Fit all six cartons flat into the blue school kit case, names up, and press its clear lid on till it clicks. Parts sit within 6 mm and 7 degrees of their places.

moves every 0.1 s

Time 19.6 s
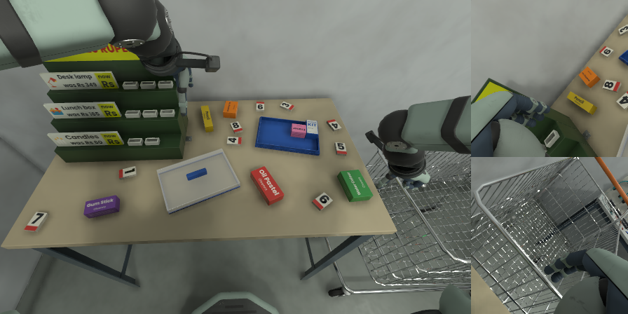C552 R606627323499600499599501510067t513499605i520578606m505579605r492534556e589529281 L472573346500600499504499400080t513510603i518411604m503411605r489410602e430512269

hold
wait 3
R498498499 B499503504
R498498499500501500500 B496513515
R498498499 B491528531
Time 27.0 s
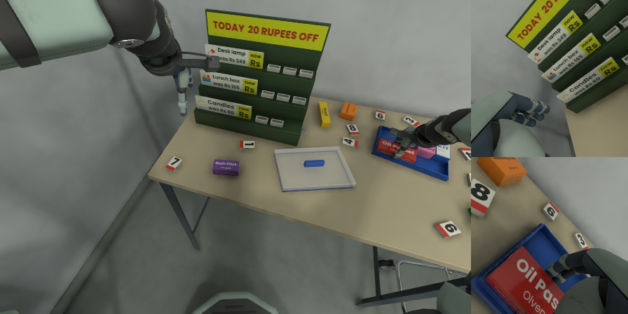C552 R630636361498600499551502586045t513509605i520567605m505567605r492536548e602548283 L471573346500600499504499400080t513510603i518411604m503411605r489410602e429512268

Ri500501500m500501500
R498498498i500501500
R499490498t500499500i500502500m500501500
R500482497500501500500m500501500
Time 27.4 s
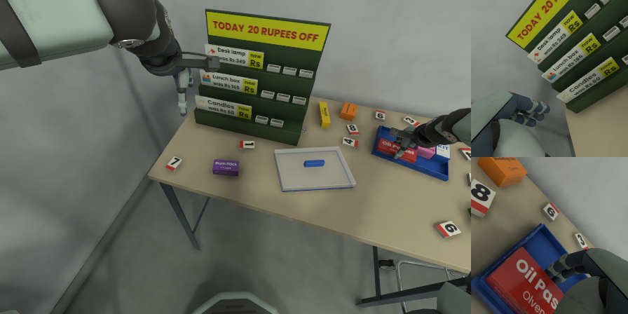C552 R630635361498600499551502586048t513508605i520569606m505569605r492536548e602547282 L471573346499600499504499400080t513510603i518411604m503411605r489410602e429512268

R505479488499506500500t500496500i500504500m500504500e503490490
R512482477499512500500t500493500i500508500m500509500r500499503
R517489469500516500500t500490500i500511500m500511500r500499505
R519495467500518499500t500489500i500511500m500511500r500499505
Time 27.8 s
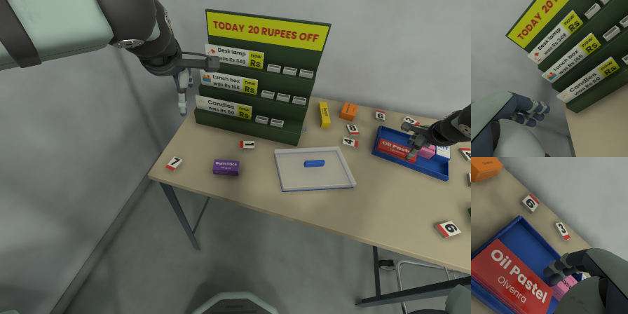C552 R635628354498600499563503578063t512501605i520577606m505577606r492535551e604542276 L471573346500600499504499400080t513510603i518411604m503411605r489410602e430512268

R518499467500519499500t500494500r500499504
R517499468499519499500
R517500469499519500500r500500502
R516499470500519500500
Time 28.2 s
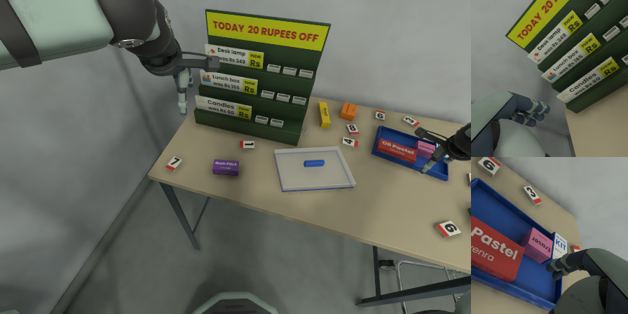C552 R642629341498600498581503558077t512495605i520584606m505584606r492534555e607540271 L471573346500600499504499400080t513510603i518411604m503411605r489410602e429512269

R516499470500519500500
R516499470500518499500
R516500470499518499500
R516500470499519500500
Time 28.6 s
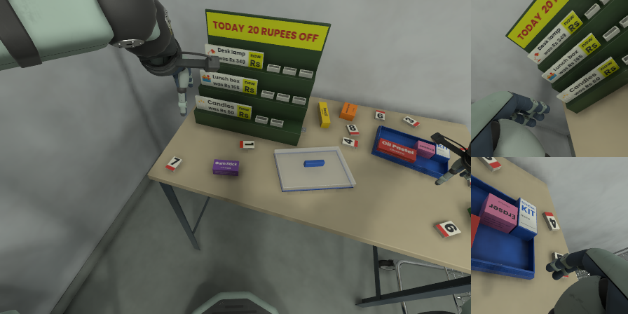C552 R649629329498600499594502534076t512495605i520584606m505584606r492534555e609539267 L471573346500600499504499400080t513510603i518411604m503411605r489410602e429512269

R516499470500519500500
R517499470500519499500
R517500469500519499500
R517500468500519499500
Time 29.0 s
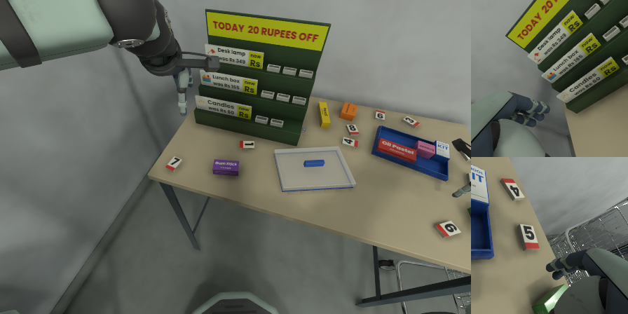C552 R657629316499600499600501507076t512495605i520584606m505584606r492534555e610540264 L471573346500600499504499400080t513510603i518411604m503411605r489410602e429512269

R517499467500518500500
R518500467499518500500
R515501471499515500500
R511501478500511499500
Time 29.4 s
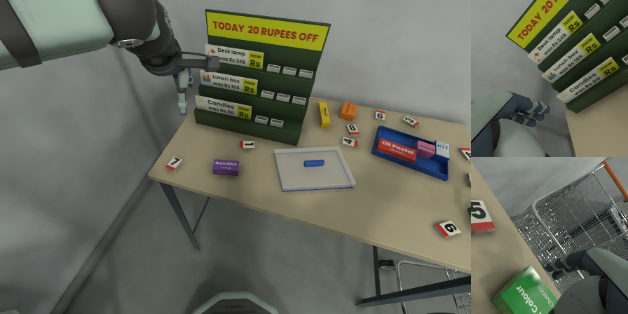C552 R664630304499600499598501482076t512495605i520584606m505584606r492534555e612541262 L471573346500600499504499400080t513510603i518411604m503411605r489410602e429512269

R506500487500506499500
hold
hold
hold
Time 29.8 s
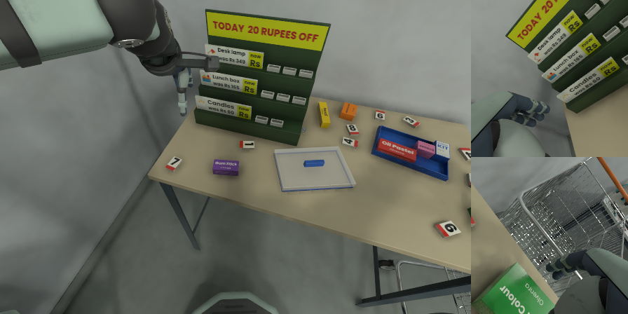C552 R666630301499600499597500477076t512495605i520584606m505584606r492534555e613542261 L471573346500600499504499400080t513510603i518411604m503411605r489410602e429512269

R497505498i500499500m500499500
R496511497t500504500i500496500m500495500
R496516497t500507500i500492500m500492500
R498515499t500509500i500490500m500490500e505513503
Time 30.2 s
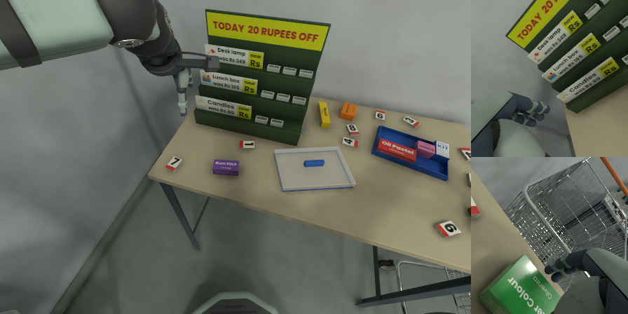C552 R665635300500600499597500477065t513500605i520578606m505578606r492534555e614544261 L471573346500600499504499400080t513510603i518411604m503411605r489410602e429512269

R499510499t500509500i500491500m500495500e504510502
Rt500502500i500497500m500495500
Rt500497500i500502500m500500499
Rt500502500i500499500m500498500r500500499
Rt500506500i500497500m500497500r500500497
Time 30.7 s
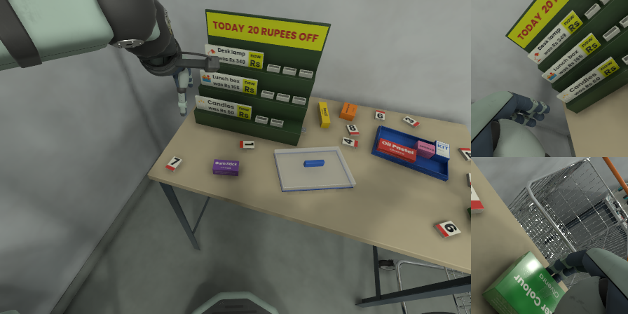C552 R665637300500600499597500477059t513503605i520574606m505573605r492534555e615546261 L471573346500600499504499400080t513510603i518411604m503411605r489410602e429512269

Ri500497500m500497500
R499497499m500497500
R499485500500498500500t500505500i500497500m500496499r500500498
R498473501500495500500r500500498
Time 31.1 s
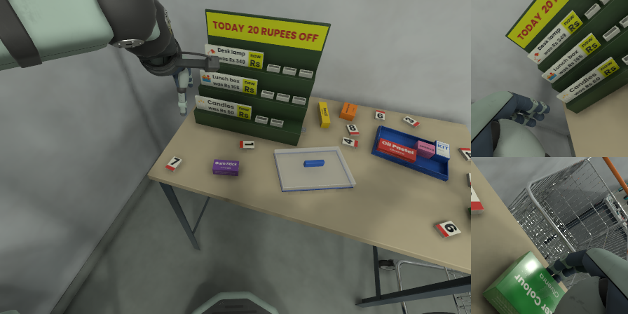C552 R665635300499600499598500478056t513505605i520573606m505572605r492534552e614545261 L471573346499600499504499400080t513510603i518411604m503411605r489410602e429512269

R496469508500490500500r500500498
R494473515500484500500t500506500r500500498
R493482522500481500500
R492491525500480500500
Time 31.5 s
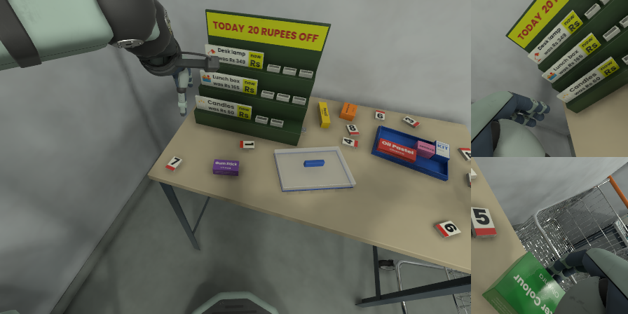C552 R663625307499600499600501498055t513504605i520572606m505572605r492534550e612538258 L471573346500600499504499400080t513510603i518411604m503411605r489410602e429512269

R491496527500480500500r500501499
R492498527500480500500
R492498526501481500500
R491499525501481500500
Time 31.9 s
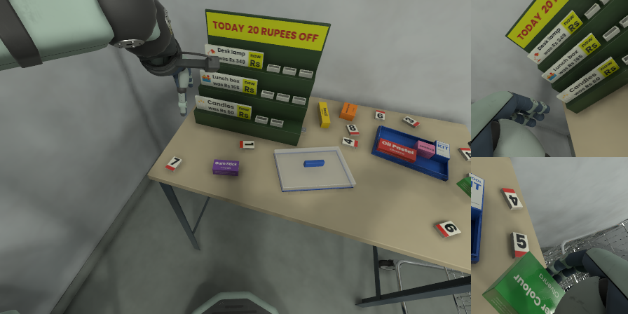C552 R660624318499600498596501527055t513504605i520572606m505572605r492535549e611538259 L471573346499600499504499400080t513510603i518411604m503411605r489410602e429512269

R492499524501481499500
R492499525500480499500
R492499526500480500500
R491499526500480500500
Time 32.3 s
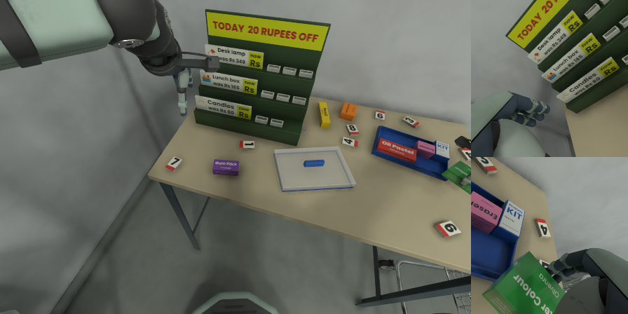C552 R657625329500600498585501553055t513504605i520572606m505572605r492535549e611539262 L471573346500600499504499400080t513510603i518411604m503411605r489410602e429512269

R492499526501481500500
R491498526501481500500
R491499527500481500500
R491500528500481500500
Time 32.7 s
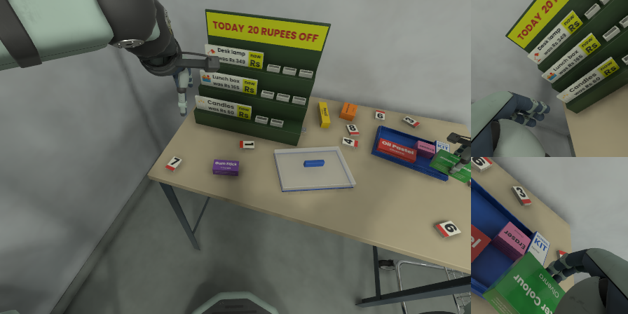C552 R654625341500600498567501574055t513504605i520572606m505572605r492535549e610541266 L471573346499600499504499400080t513510603i518411604m503411605r489410602e429512269

R492503525501482500500
R493506519501485500500
R496504510
R498500502500497500500
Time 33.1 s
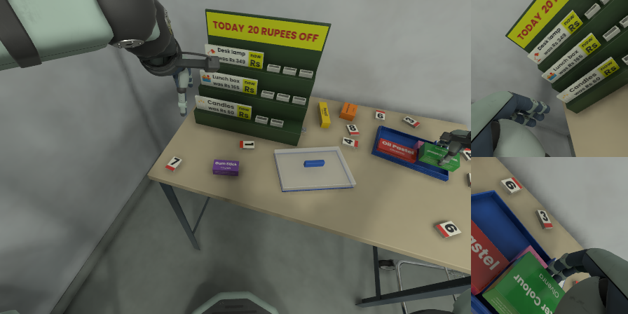C552 R652627349500600499551501586055t513504605i520572606m505572605r492535549e609546271 L471573346499600499504499400080t513510603i518411604m503411605r489410602e429512268

hold
hold
hold
R499499499
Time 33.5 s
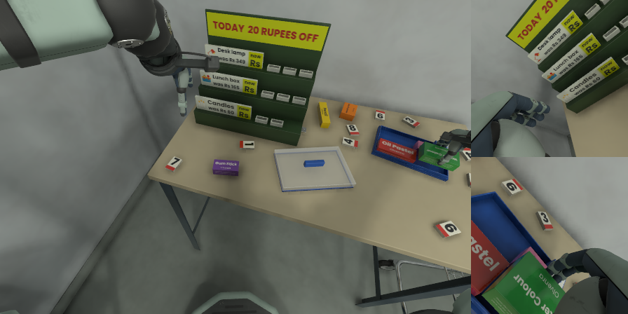C552 R651627349500600499550501587055t513504605i520572606m505572605r492535549e609546271 L471573346500600499504499400080t513510603i518411604m503411605r489410602e429512269

R500500500
R502501500501500501500
R502504500501500502500
R501508499
